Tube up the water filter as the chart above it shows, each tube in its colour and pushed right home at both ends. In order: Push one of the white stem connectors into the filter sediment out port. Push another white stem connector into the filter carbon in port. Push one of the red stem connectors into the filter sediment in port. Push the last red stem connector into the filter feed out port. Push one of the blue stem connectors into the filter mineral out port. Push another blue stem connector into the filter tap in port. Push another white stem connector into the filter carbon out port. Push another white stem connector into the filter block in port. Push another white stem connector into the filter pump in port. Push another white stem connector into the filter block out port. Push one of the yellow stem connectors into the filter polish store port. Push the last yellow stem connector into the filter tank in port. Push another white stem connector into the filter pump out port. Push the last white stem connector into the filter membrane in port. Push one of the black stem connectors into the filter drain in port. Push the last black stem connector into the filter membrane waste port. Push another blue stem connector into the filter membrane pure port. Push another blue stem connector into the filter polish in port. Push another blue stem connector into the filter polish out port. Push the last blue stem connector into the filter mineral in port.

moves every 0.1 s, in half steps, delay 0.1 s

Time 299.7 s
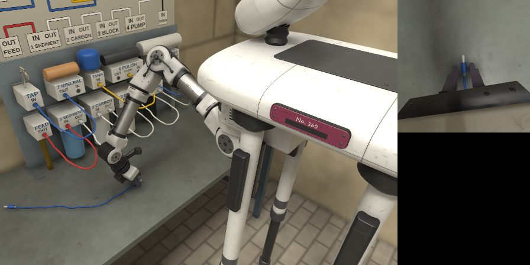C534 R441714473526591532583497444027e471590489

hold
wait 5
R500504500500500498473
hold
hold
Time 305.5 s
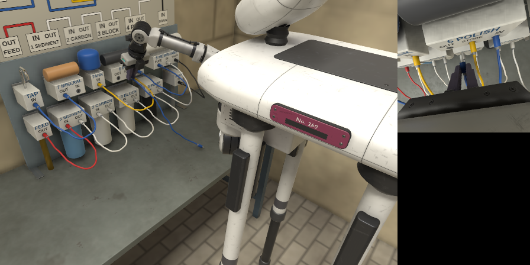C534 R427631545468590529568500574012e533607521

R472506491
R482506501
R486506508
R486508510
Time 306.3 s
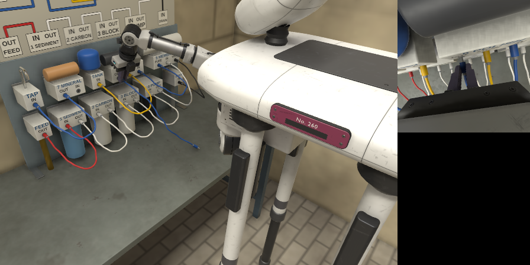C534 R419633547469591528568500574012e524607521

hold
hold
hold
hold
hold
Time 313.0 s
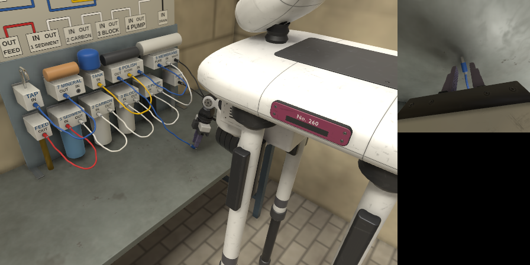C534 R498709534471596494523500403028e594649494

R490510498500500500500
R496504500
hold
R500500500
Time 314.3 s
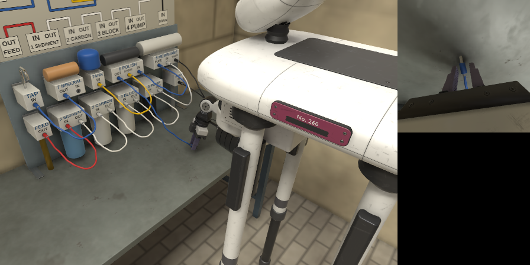C534 R496711534471596494523501403020e593649494

hold
hold
hold
R500488500
R498470498500498500500
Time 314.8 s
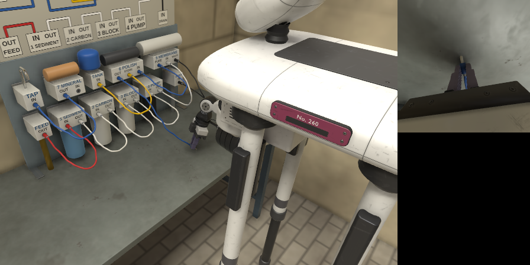C534 R496711534471596494523500403012e593649494

R496442496500492498500
R490416490502484494500
R481400477504468488500e477432539
R469392465506452484500e462414551
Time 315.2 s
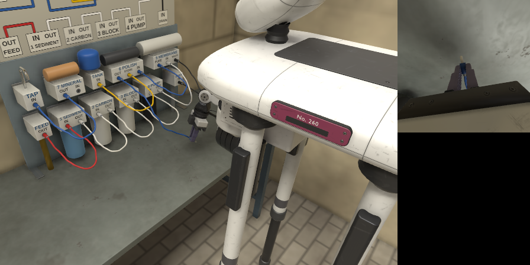C534 R494694531476597492535501406012e591640499

R461390455509436482500e448410554
R456390451513428480500
R452392448517426481500
R450394448519426483500
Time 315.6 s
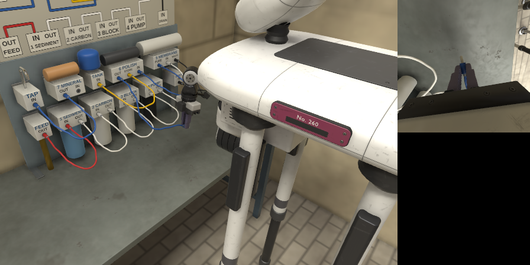C534 R487674522492599493571501430012e582626508

R441398452520424487500e419418533
R429402456522424491500
R417410461524428493500
R407420465524430497500
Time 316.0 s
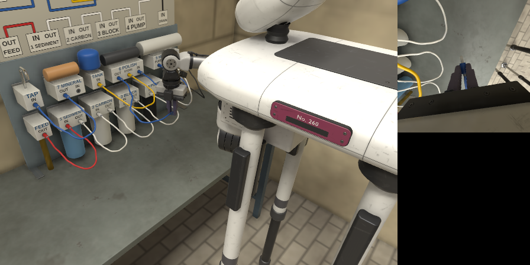C534 R474652512501600508598501478012e565609515

R397432473522434501500e400452513
R389442481522438503500
R382450486520444505500
R378460490518448507500
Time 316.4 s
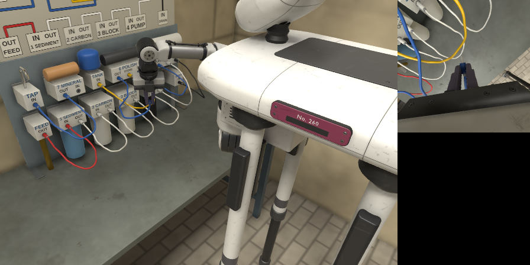C534 R451638507494597524597500526012e543598518

R374466494516450508500e412488497
R374468496516452510500e418490493
R378472502514456510500e424498492
R384482512510460510500e428506492
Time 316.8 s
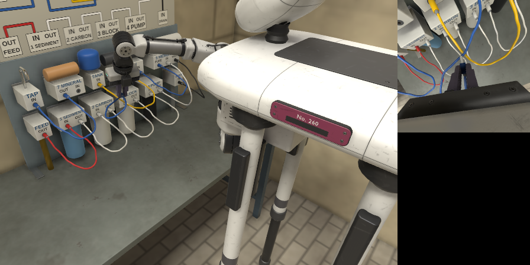C534 R422630505477593530579500561012e519595517

R393494527508470508500e436512492
R409502535506480506500e444514492
R437506534504490504500e462514495
R465506527e480510497
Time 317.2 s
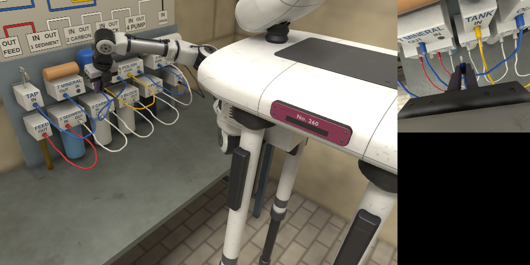C534 R404629510469590529568500574012e509597516

R485506518500500502500e494506500
hold
hold
hold
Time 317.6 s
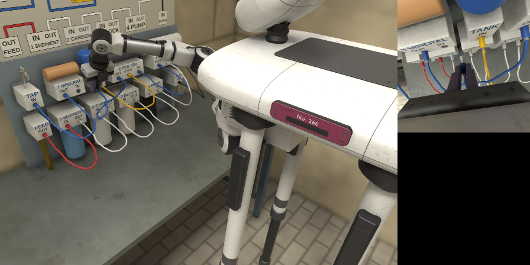C534 R401630513467590529567500574012e506598515

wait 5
R492502498
R480504493
R462508487
R454510485
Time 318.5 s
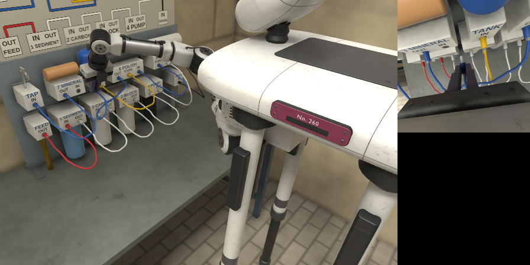C534 R399630512468590529567500574012e504598515

R460510487
R472508493
R480506501
R484506507
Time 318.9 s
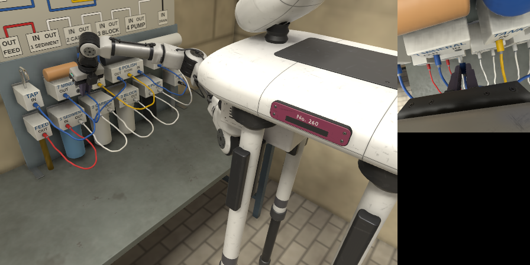C534 R391632510468590529567500574012e496599512

R488508512
R488508512e492498496
R488504512
R488500512
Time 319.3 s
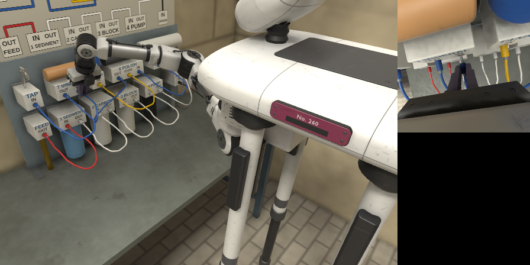C534 R388634512468590529567500574012e494600511

hold
R496500506
hold
hold
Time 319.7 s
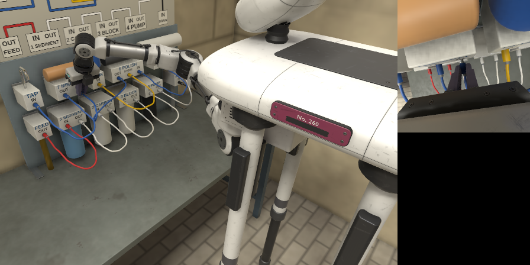C534 R386634513468590529567500574012e493600511

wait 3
R492500508
R486500514
R483500517
R481502519
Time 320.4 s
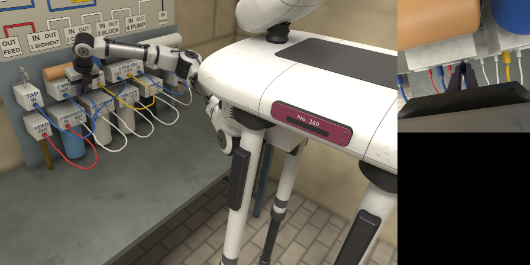C534 R385634513469591528567500574012e491600510

R486502516
R488502514
R492502508
R498502502
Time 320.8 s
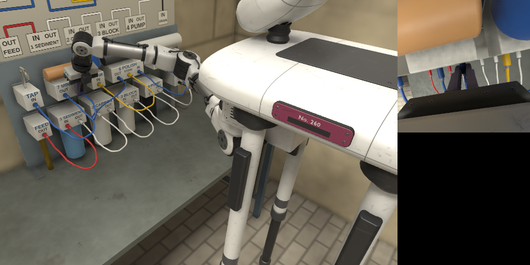C534 R385634514469591528567500574012e490601510

R500502502
hold
hold
hold
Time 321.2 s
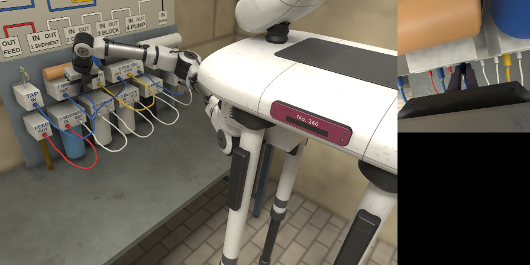C534 R385634514468590529567500574012e491601510

hold
hold
hold
R500500502500500500516
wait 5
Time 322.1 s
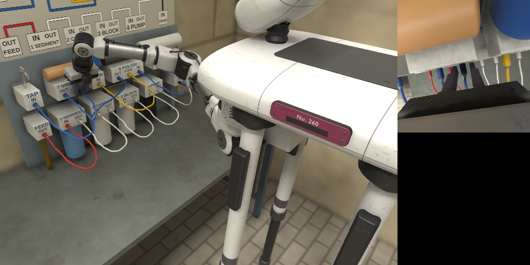C534 R385634515468590529567500574028e491601510

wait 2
R504492496500500500522
R510482488
R523464477e514472498
R537450465
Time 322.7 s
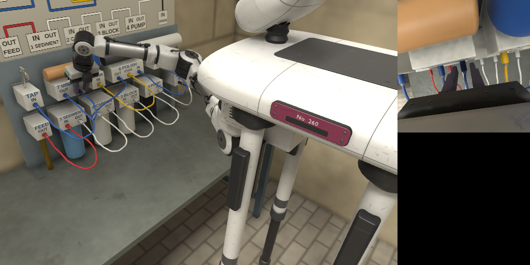C534 R386631513468590529567500574028e492600510

R554442452
R564440442
R570442434e542462501
R574442430e544458497
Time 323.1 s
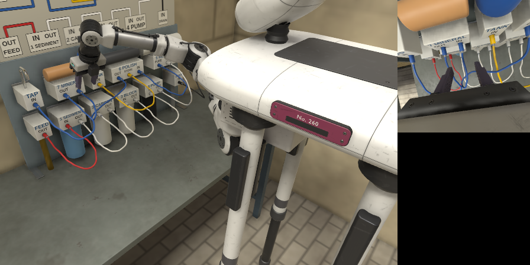C534 R400618500467590529567500574050e501591511

R574444430e540460495
R570450436e534468495
R552462452e524476495
R533476469
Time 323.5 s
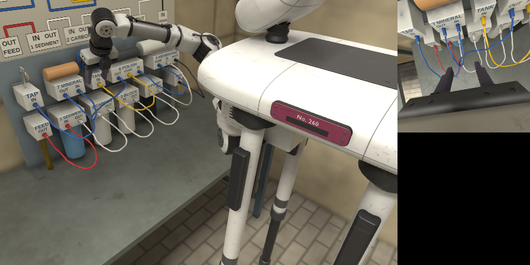C534 R414607488467590529567500574050e509584510

R516488485
hold
hold
hold
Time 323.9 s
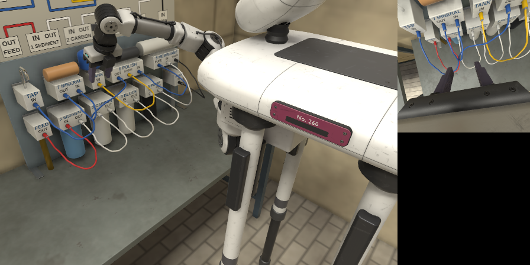C534 R416606486468590529567500574050e510583510

hold
hold
hold
hold
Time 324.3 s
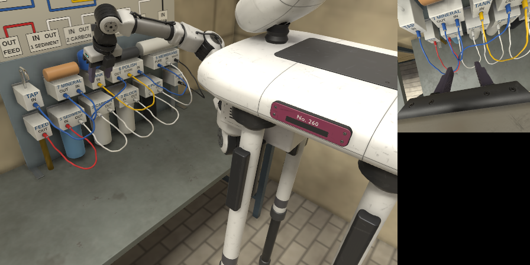C534 R416606486468590529567500574050e510583510

hold
hold
hold
hold
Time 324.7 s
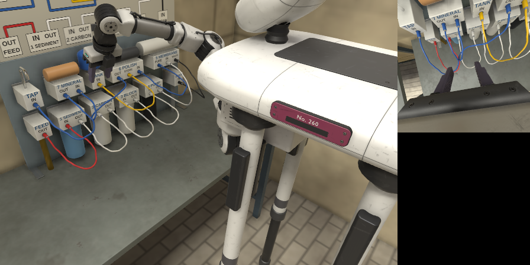C534 R416606486468590529567500574050e510583510

done
